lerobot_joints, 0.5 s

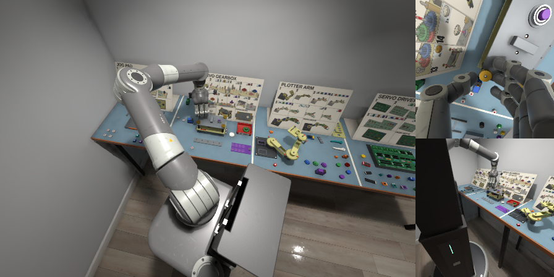R joints 24 66 -63 89 39 79 111, 329 -540 120, -2 2 -100, -57 82 3, 28, tips 0 -26 175, 30 23 177, 0 26 178, -30 23 177. Torso joints 866. Base. Head -64 56. Camera -29 92 873, 25 -50 -83, -90 -44 0
{"j1.pos": 24.2, "j2.pos": 66.4, "j3.pos": -63.2, "j4.pos": 88.9, "j5.pos": 39.2, "j6.pos": 79.2, "j7.pos": 111.4, "grip.pos": 19, "thumb_x.pos": 0.0, "thumb_y.pos": -25.6, "thumb_z.pos": 175.1, "index_x.pos": 30.3, "index_y.pos": 23.0, "index_z.pos": 177.4, "middle_x.pos": 0.0, "middle_y.pos": 26.2, "middle_z.pos": 177.9, "ring_x.pos": -30.3, "ring_y.pos": 23.0, "ring_z.pos": 177.4, "t1.pos": 865.8, "forward.pos": 0.0, "left.pos": 0.0, "turn_left.pos": 0.0, "pan.pos": -64.0, "tilt.pos": 55.9}

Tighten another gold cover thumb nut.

{"j1.pos": 25.2, "j2.pos": 64.3, "j3.pos": -62.0, "j4.pos": 89.3, "j5.pos": 37.4, "j6.pos": 78.6, "j7.pos": 105.4, "grip.pos": 20, "thumb_x.pos": 0.0, "thumb_y.pos": -27.4, "thumb_z.pos": 176.1, "index_x.pos": 30.3, "index_y.pos": 25.7, "index_z.pos": 177.6, "middle_x.pos": 0.0, "middle_y.pos": 26.2, "middle_z.pos": 177.9, "ring_x.pos": -30.3, "ring_y.pos": 25.4, "ring_z.pos": 177.9, "t1.pos": 865.9, "forward.pos": 0.1, "left.pos": -0.2, "turn_left.pos": 0.0, "pan.pos": -64.0, "tilt.pos": 55.9}
